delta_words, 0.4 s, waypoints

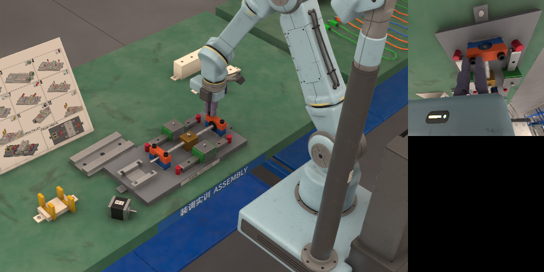R 74 1138 1510, -1 100 0, 72 0 -69, 10. Base. Camera 1217, 3 63 77, 100 -4 0

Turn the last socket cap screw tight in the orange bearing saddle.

R left 6 down 1 near 2 tipnear 1 cw 55 close 10 B500500500
